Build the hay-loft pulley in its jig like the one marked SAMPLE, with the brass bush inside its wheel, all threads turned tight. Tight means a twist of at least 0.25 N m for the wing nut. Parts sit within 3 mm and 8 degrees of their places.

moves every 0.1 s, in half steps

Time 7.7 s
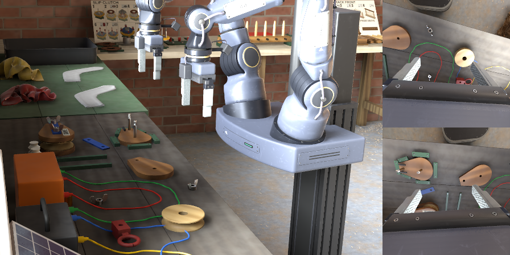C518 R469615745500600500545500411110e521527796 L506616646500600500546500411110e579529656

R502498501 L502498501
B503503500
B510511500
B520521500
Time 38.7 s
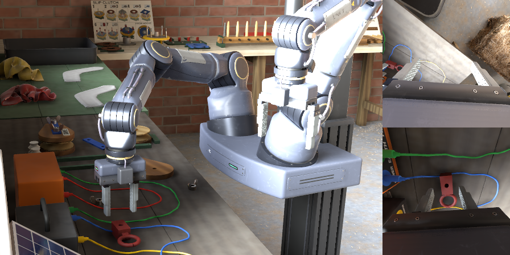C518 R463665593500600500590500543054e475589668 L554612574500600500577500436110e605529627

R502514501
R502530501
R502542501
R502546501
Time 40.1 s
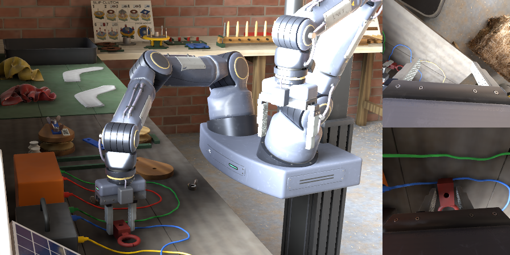C518 R463677593500600500590500543035e476595667 L554612574500600500577500436110e606529627

R501498503500500500465
hold
R501490503
R501474503
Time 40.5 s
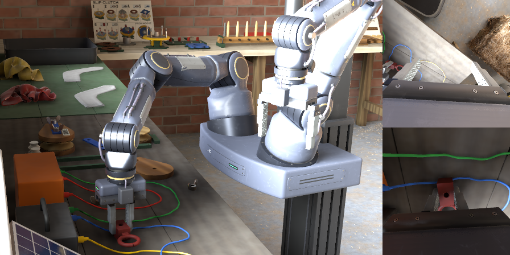C518 R463677593500600500590500543030e476595667 L554612574500600501577500436110e606529627

R501444503
R501412503
R500390516e489444526
R497390543e474428550
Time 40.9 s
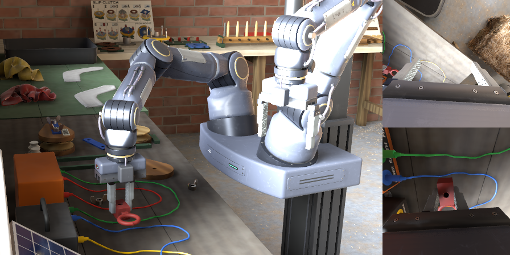C518 R463661594500600500590500543030e475586670 L554612574500600501577500436110e606529627

R490416578500506500500
R487454607500514500500
R484482626500526500500
R483492635499538497500
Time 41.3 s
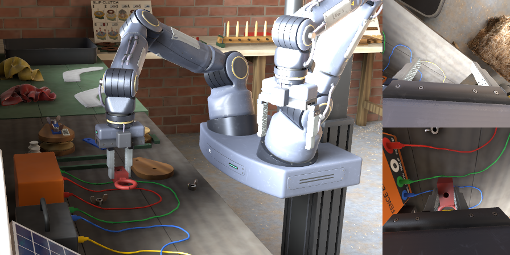C518 R460649614499600500594501533030e466569690 L554612574500600501577500436110e605528627

R485496636499550497500
R486498639501564498500e493446608
R486498639500572500500e505448606
R483498639500576500500
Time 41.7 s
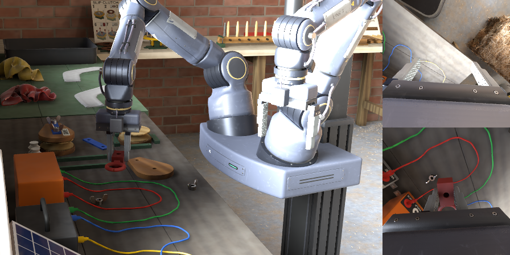C518 R456649643499600500599501489030e464556714 L554612574500600501577500436110e605529627

R483498635501576498500
R485498636501576498500
R484498638500578500500
R485496636500576500500
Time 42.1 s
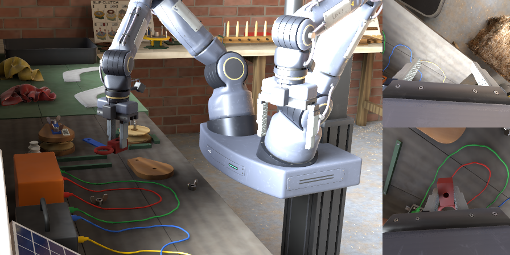C518 R452649672500600500578500437030e472545733 L554612574500600501577500436110e605529627

R485496636500576500500
R483496635500576500500
R483496635500576500500e551476562
R483498635500576500500
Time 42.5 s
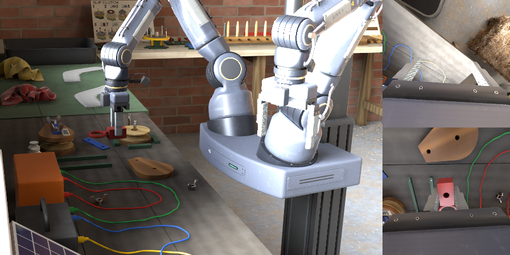C518 R448649701500600500531500405030e483538748 L554612574500600500577500436110e605529627

R485498636500576500500
R485496636502576501500
R483496635502576501500
R484496638500576500500
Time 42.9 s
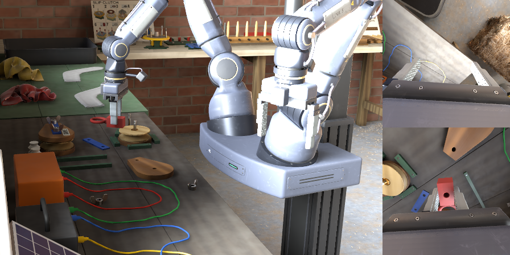C518 R444649730500600500474500403030e493535756 L554612574500600500577500436110e605528627

R485496636500576500500
R484496633502576501500
R484498633502572501500
R485500632502568501500
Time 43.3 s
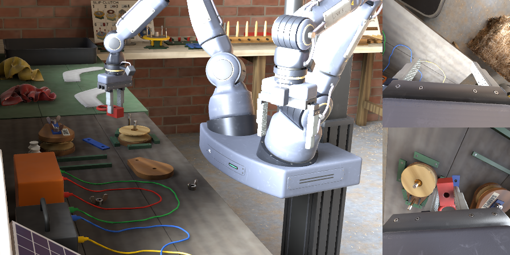C518 R441649756500600499431500428030e495535760 L554612574500600500577500436110e605528627

R487504625500560500500
R487512617500548500500e479526531
R489516592502534501500
R495512562502522501500
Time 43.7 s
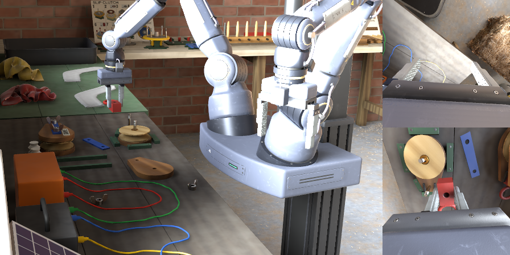C518 R437653785500600499406500465030e491540766 L554612574500600500577500436110e605528627

R497504531502512501500
R500500512
hold
hold
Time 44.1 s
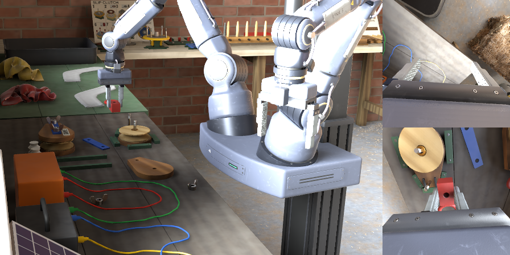C518 R436654789500600500405500470030e489542767 L554612574500600500577500436110e605528627

hold
hold
R502496497
hold
R502494497
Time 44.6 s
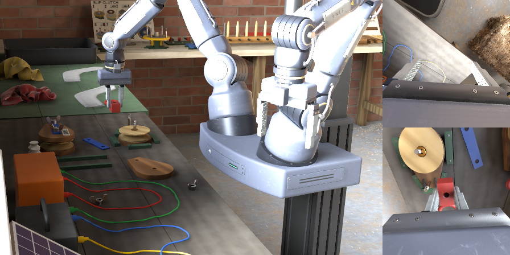C518 R436654788500600500405500470030e490541767 L554612574500600500577500436110e605528627

hold
hold
hold
R515496507
R533496515
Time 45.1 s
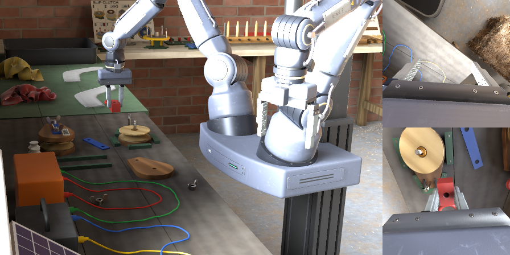C518 R437654789500600500405500470030e490541767 L553612574500600500577500436110e605528627

R552496527
R559498529
R545508523
R528518512
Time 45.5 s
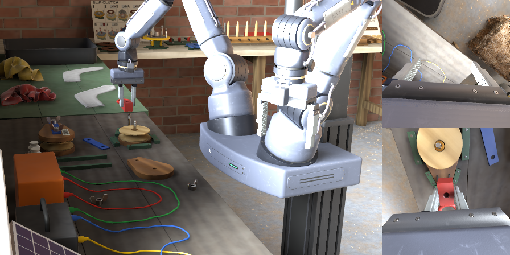C518 R448654794500600500405500470030e495539768 L554612574500600500577500436110e605528627

R511522505
R504518500
R500520500
R500528500
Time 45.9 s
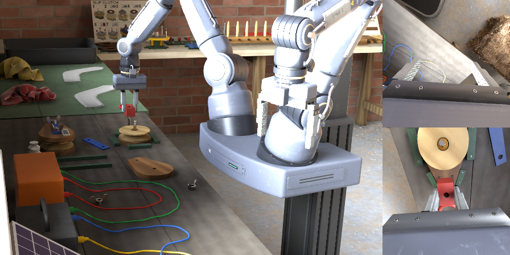C518 R449660795500600500405500470030e492541769 L554612574500600500577500436110e605528627

R502534501
R503536499
R503538499
R501536498
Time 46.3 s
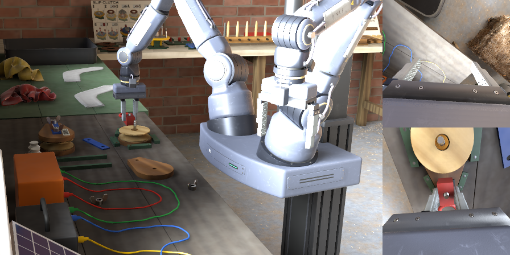C518 R449668795500600500405500470030e488546772 L554612574500600500577500436110e605528627

R500528500
R502518501
R503506499
hold
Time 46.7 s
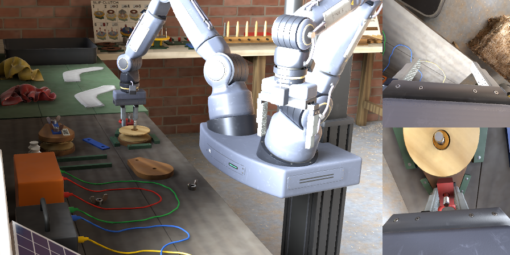C518 R449673795500600500405500470030e485549773 L554612574500600500577500436110e605528627

hold
R501502498500500500515
hold
hold
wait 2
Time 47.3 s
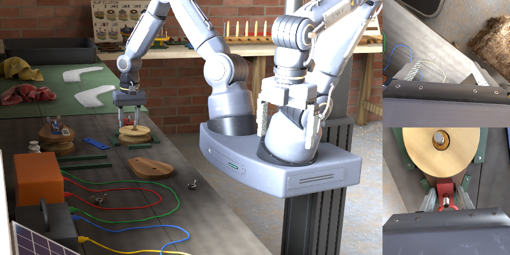C518 R449674795500600500405500470045e485549773 L554612574500600500577500436110e605528627

hold
R502490501
R502474501
R503450499
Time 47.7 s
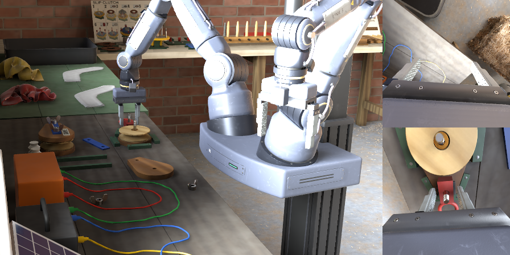C518 R449670795500600500405500470045e486547773 L554612574500600500577500436110e605528627

R501424498
R503410490500500500540
R508418475500500500540
R515444448500498500540
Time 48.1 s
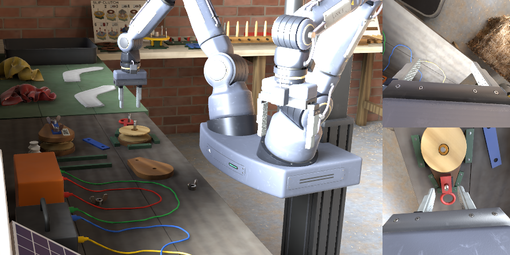C518 R450653791500600500405500469056e495538767 L554612574500600500577500436110e605528627

R520472421500496500540
R525494398500492500540
R528500381500488500533
R530500373500486500500
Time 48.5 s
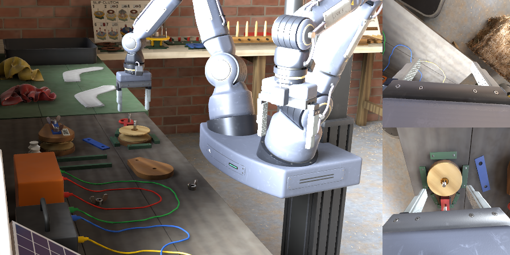C518 R455651768500600500407500463085e503532760 L554612574500600500577500436110e605528627

R534500368500486500500
R531502372498486499500
R533502370498484499500
R531502372498484499500e490502494
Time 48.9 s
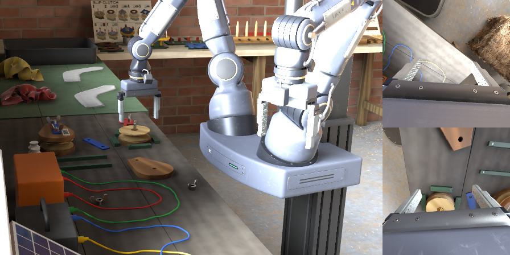C518 R463652740500600501412500452110e505530756 L554612574500600500577500436110e605528627

R534502368498486499500
R531506376498486499500
R528512377500486500500
R524534395500486500500
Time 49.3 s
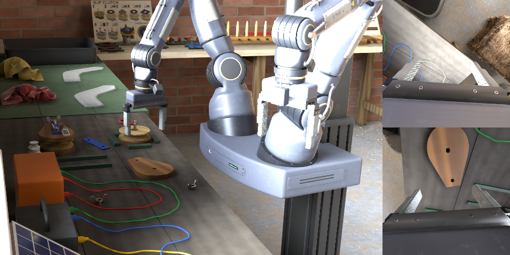C518 R469654713500600501418500443110e497531752 L554612574500600500577500436110e605529627

R519562427497486501500
R512570458497490501500
R506556483498494499500
R501532498498496499500
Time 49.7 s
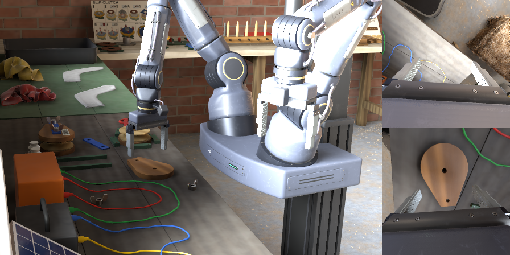C518 R471667705500600500422501437110e481538740 L554612574500600500577500436110e605529627

R501512503
hold
hold
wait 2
R500500504
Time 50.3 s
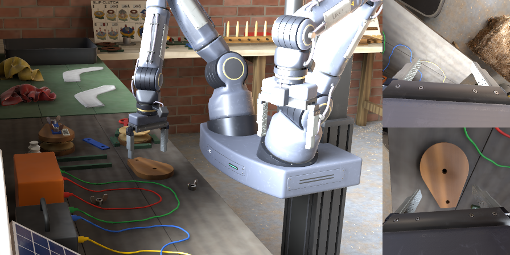C518 R471668705500600500423500437110e480539739 L554612574500600500577500436110e605529627

hold
hold
hold
R502512501
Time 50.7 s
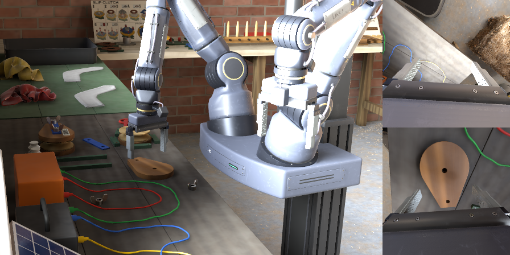C518 R471668705500600500423500437110e480539739 L554612574500600500577500436110e605529627

R502526501
R503532499
R502532501
R502530501
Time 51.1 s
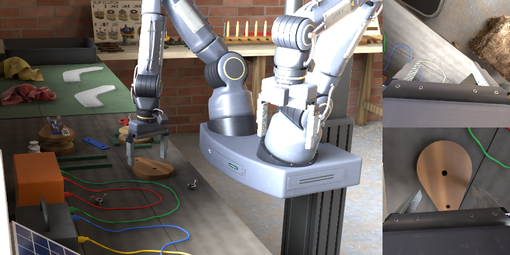C518 R471674705500600500423500437110e475542733 L554612574500600500577500436110e605529627

R502530501e477518469
R502524501e481516474
R502518501e487512478
R502508501e494506487
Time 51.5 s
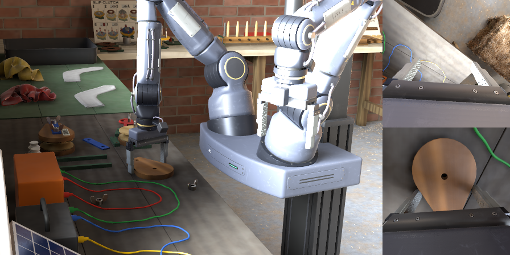C518 R471680705500600500423500437110e471546727 L554612574500600500577500436110e605528627

Re500502496
hold
hold
R501500503500500500460
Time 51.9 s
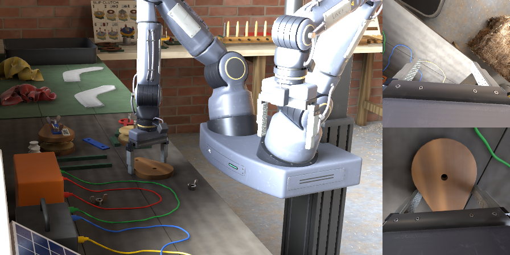C518 R471680705500600500423500437110e471546727 L554612574500600500577500436110e605529627

R501500503500500500460
R502498501500500500460
hold
hold
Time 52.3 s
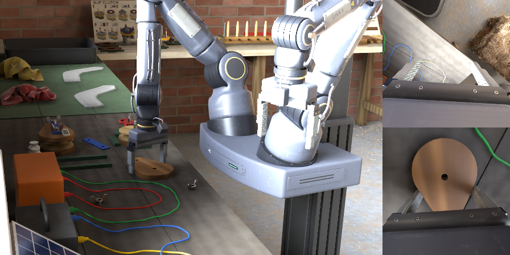C518 R471680705500600500423500437104e471546727 L554612574500600500577500436110e605529627

R502500501500500500490
R502498501500500500490
R500490500499500502490
R500478500
R502456501500500500500
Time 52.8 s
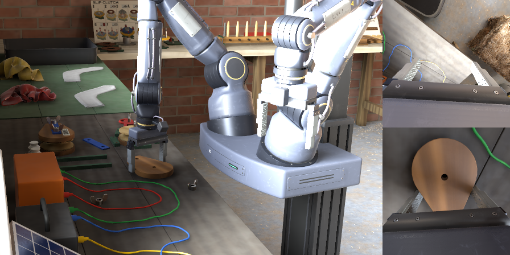C518 R471678705500600500423500437104e472544729 L554612574500600500577500436110e605529627

R502434504
R500416507
R494408513
R482418533500502500500
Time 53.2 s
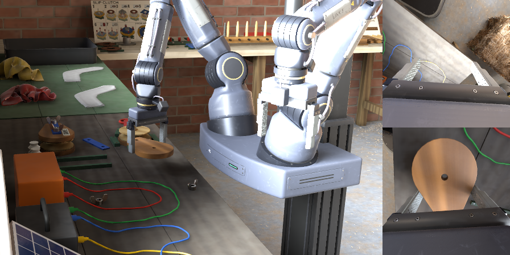C518 R471661707500600500423500437104e486535744 L554612574500600500577500436110e605529627

R471436555500504500500
R461462575500510500500
R453484588500516500500
R447494599500520500500
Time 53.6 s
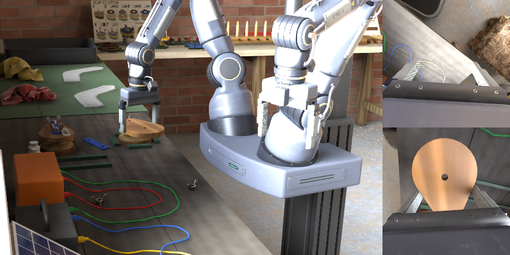C518 R464652719500600500419500441104e498532754 L554612574500600500577500436110e605529627

R444498604500522500500
R444504607502522501500
R449510600502522501500
R456514583502522501500e478518521
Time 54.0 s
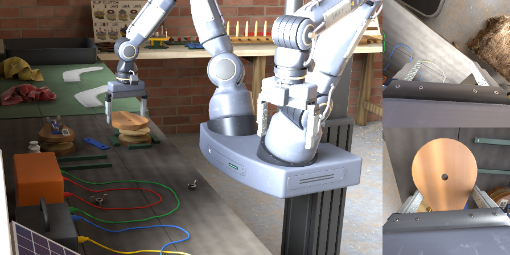C518 R450653744500600500410500457104e497533758 L554612574500600500577500436110e605529627

R466514564500520500500
R477512545500516500500
R486508527502512501500
hold
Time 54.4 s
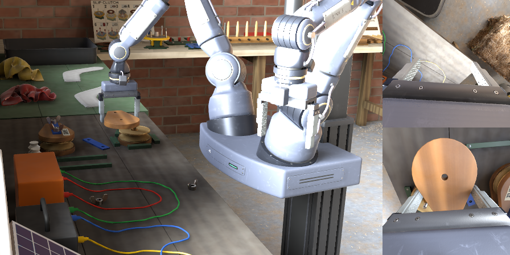C518 R444656754500600500405500469104e493536761 L554612574500600500577500436110e605529627

R499498502500502500500
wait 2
R503498499
hold
R503498499
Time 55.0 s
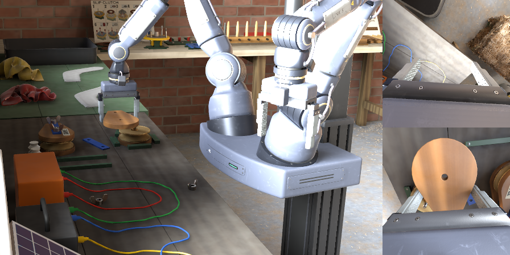C518 R444656754500600500405500470104e493537761 L554612574500600500577500436110e605529627

R504498498
hold
hold
hold
R504498512
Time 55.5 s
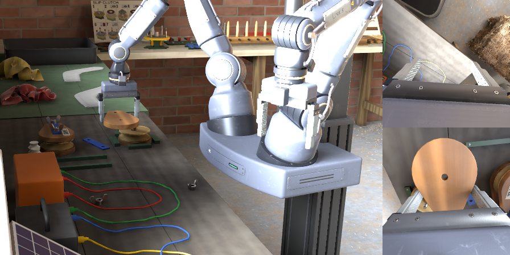C518 R444656754500600500405500470104e493536760 L554612574500600500577500436110e605529627

R511498528
R519498554
R527498575
R531498591
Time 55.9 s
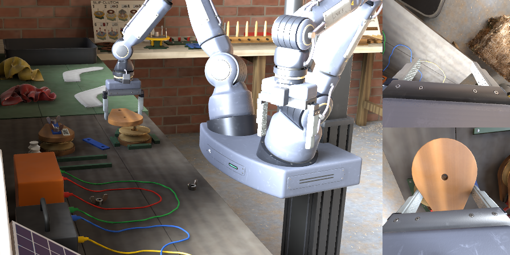C518 R448656764500600500405500469104e496536763 L554612574500600500577500436110e605529627

R530500593
R524502576
R519504554
R510512525
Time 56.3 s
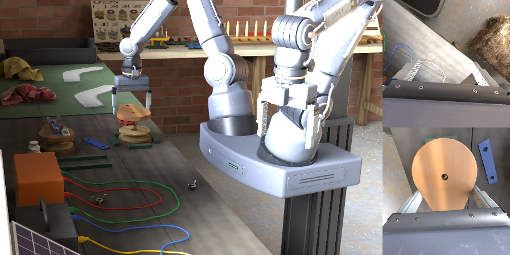C518 R453657781500600500405500470104e498536766 L554612574500600500577500436110e605528627

R505520508
R502520501
R500514500
hold
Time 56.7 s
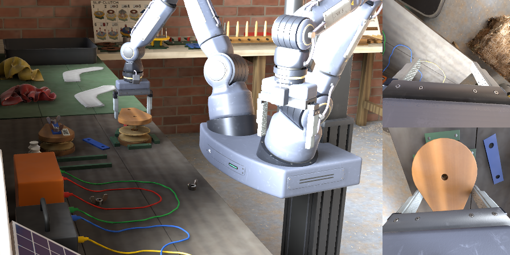C518 R453661782500600500405500469104e495538767 L554612574500600500577500436110e605529627

R502500501
hold
hold
R501508498
